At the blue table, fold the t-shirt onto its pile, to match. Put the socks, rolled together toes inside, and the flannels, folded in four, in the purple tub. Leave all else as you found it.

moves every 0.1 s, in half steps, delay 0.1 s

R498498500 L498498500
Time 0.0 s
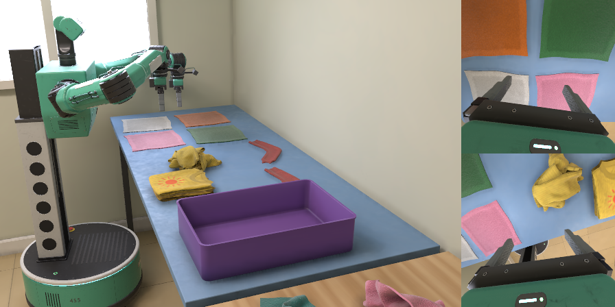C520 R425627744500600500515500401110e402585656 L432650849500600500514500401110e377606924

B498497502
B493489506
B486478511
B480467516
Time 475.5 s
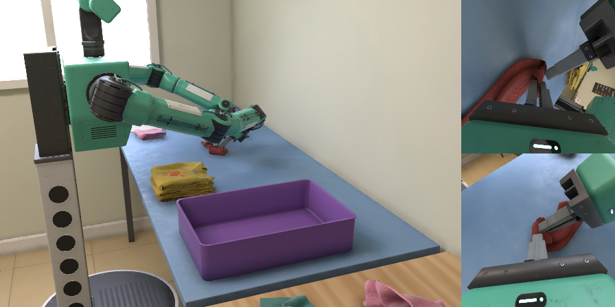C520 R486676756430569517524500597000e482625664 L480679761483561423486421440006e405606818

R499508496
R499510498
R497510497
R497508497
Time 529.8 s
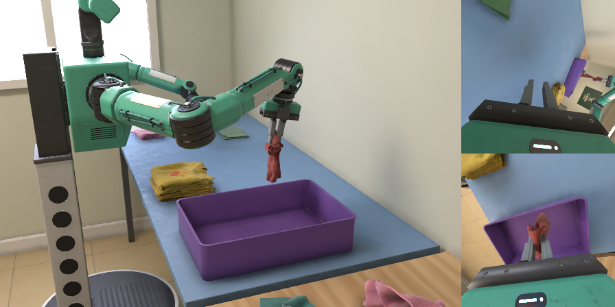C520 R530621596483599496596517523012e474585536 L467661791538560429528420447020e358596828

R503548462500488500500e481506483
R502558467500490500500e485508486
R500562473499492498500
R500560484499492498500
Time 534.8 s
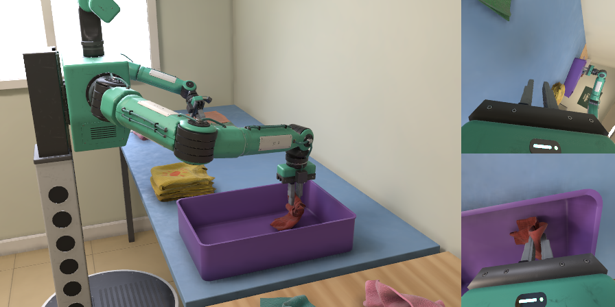C520 R547669595501600501594499534012e475597538 L467661791538560429528420447020e358595828

R500506500503500488500
R500506500503500488500
R500504500504500491500
R500504500504500493500
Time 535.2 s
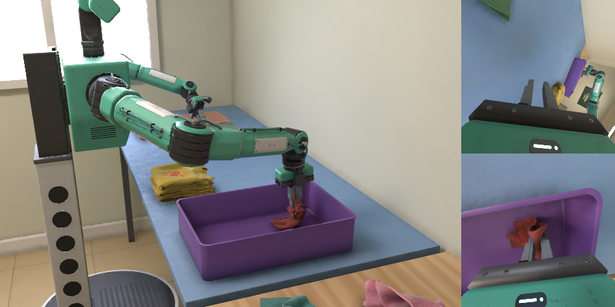C520 R548670595509600503594490533012e472597536 L467661791538560429528420447020e358595828

R500504500502500492500
R498502500502500492500
R498500500502500492500
R499500498504498493500
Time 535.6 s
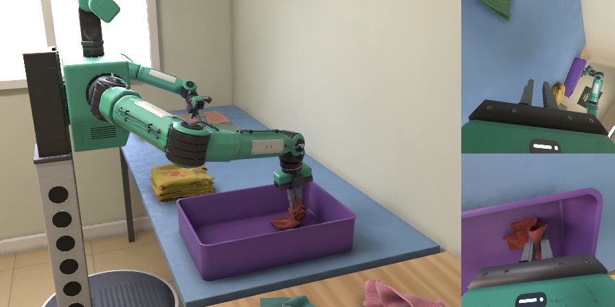C520 R548671595514599505593485533012e471597534 L467661791538560429528420447020e358595828

hold
R498498500500500498500
hold
hold
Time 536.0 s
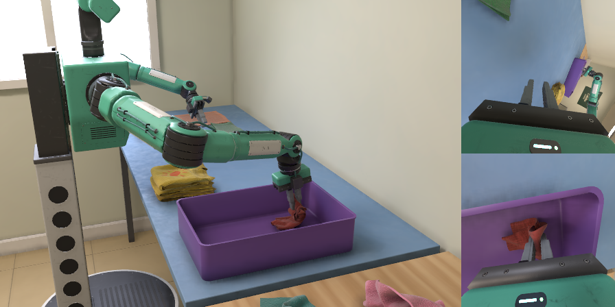C520 R548672595517598506593482533012e470597534 L467661791538560429528420447020e358595828

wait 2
R500498502
hold
R498500501
hold
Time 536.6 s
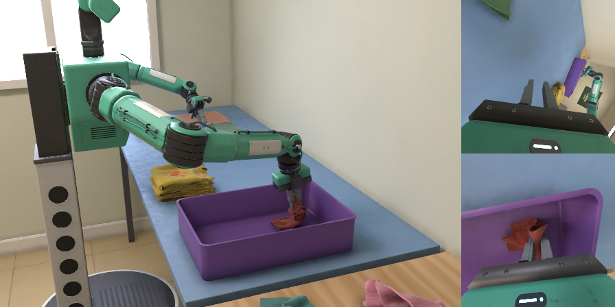C520 R548672595517598506593482533012e470597534 L467661791538560429528420447020e358595828

R498498500
hold
R499500498501500496500
R497502497502500490500
R495504495506500485500
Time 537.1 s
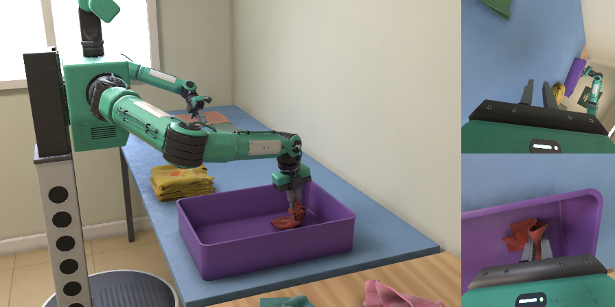C520 R548672595519598506592480533012e469597533 L467661791538560429528420447020e358595828

R495506495509502481500
R493506494508502477500
R491502494508500473500
R489502495511500472500
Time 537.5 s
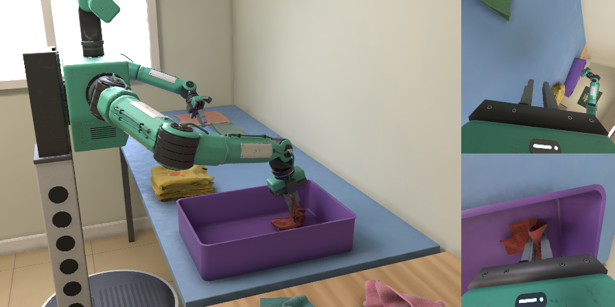C520 R547673594533594511589465531012e462596528 L467661791538560429528420447020e358595828

R487500495511500472500
R483500492509500469500
R481500491509500469500
R481500493511500472500
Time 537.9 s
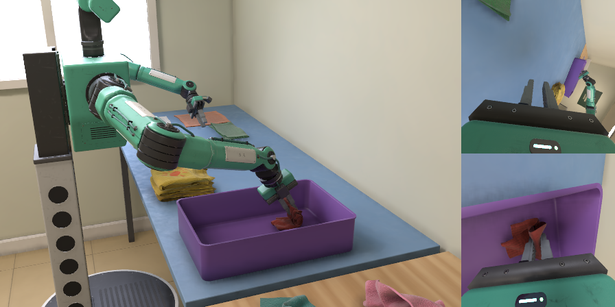C520 R544674593553583518578444527011e453593522 L467661791538560429528420447020e358595828

R483502494511500472500
R483506494508500473500
R481506493508500475500
R483506494507500479500
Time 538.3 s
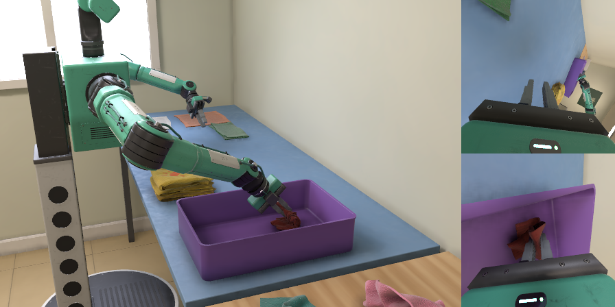C520 R540675592568570523566428523011e448592519 L467661791538560429528420447020e358595828

R485504492507500481500
R491502496505500487500
hold
R498498501500500498500
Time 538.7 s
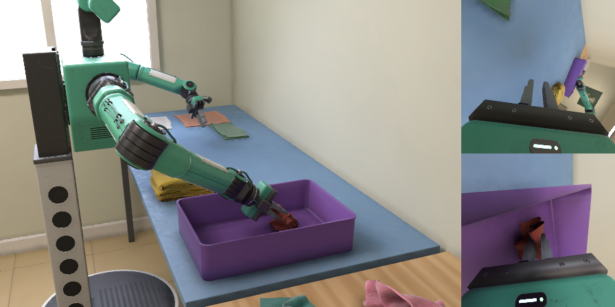C520 R538676591575561526558421520011e446591519 L467661791538560429528420447020e358595828

hold
R498498500
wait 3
R496500499
R493500496500500500516
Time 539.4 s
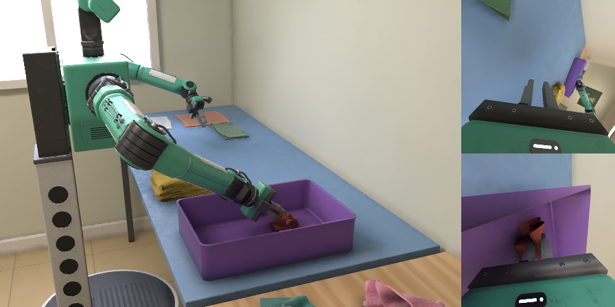C520 R538676591575561526557420520011e446591519 L467661791538560429528420447020e358595828

hold
R500496500
R501494502
R500492500
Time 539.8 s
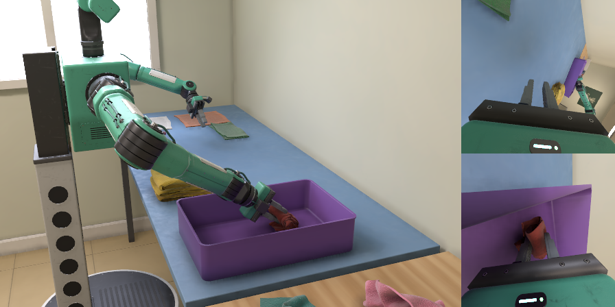C520 R537676591575561526557421520027e446591519 L467661791538560429528420447020e358595828

R494492499
R487490495
R479488493
R478486491
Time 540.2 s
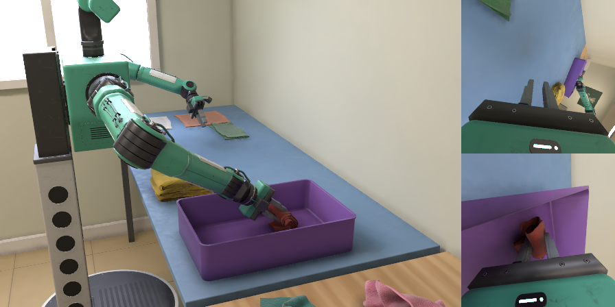C520 R536674590575561526557421520027e444589518 L467661791538560429528420447020e358595828

R475486492
R474486490
R473482492
R476478490
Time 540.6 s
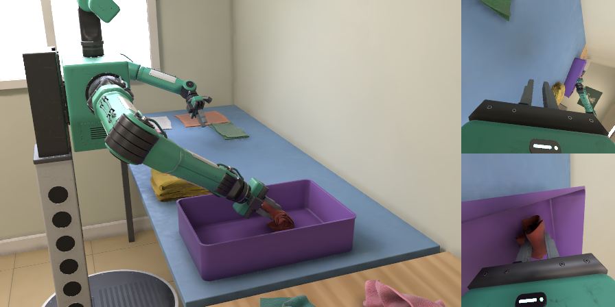C520 R531672588575561526557421520027e439585516 L467661791538560429528420447020e358595828

R480474491496500507500e477486492
R485470492494502517500
R492464498492502525500
R494466499492500527500
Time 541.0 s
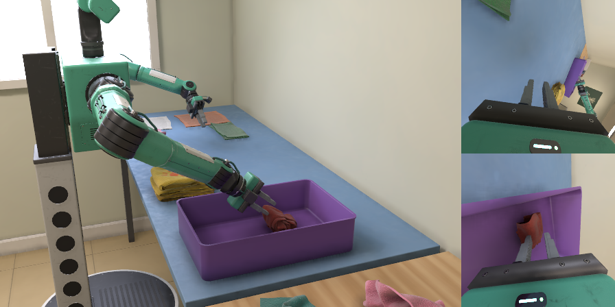C520 R527666587570568523564426522027e435581515 L467661791538560429528420447020e358596828

R495478503496498518500
hold
R498498500500500502500
hold
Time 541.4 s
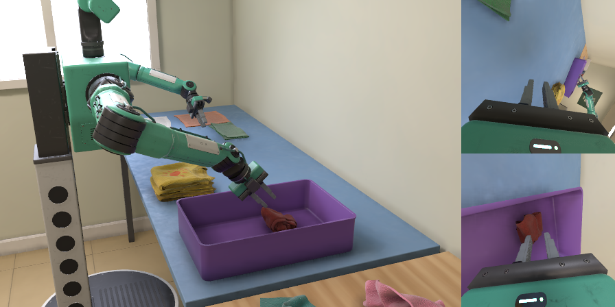C520 R527662587562575521571434524027e435581515 L467661791538560429528420447020e358596828

R498500500
hold
hold
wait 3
R498478500499504506500 L503498505504500501503
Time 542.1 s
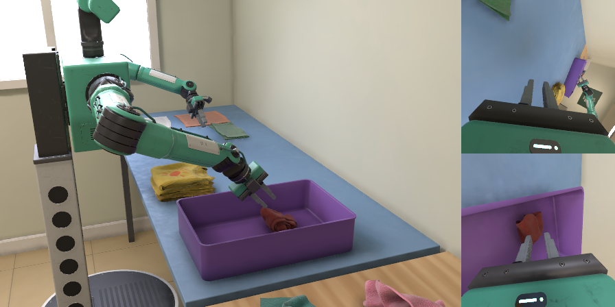C520 R527662587562575521571434524027e435581515 L467661791538560429528420447020e358596828

R498460500497508512503 L506498510508500502504
R498448501496510516500 L507498512511502505500
R497446503496510518500 L509500513513502505503
R499444504495512519500 L511498513513500505500
